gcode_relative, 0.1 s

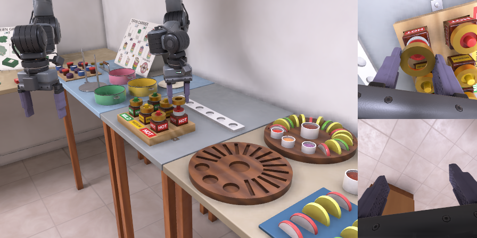R 546 -275 195, 5 0 -100, 50 87 2, 94. L 413 162 125, -1 0 -100, -13 -99 0, 50. Base. Camera 1512 -165 573, -87 26 -42, 30 95 -3

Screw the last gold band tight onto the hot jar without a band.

T2 G91 G1 X-0.9 Y-0.4 Z-7.9 A0.0 B0.0 C0.0 S39.6
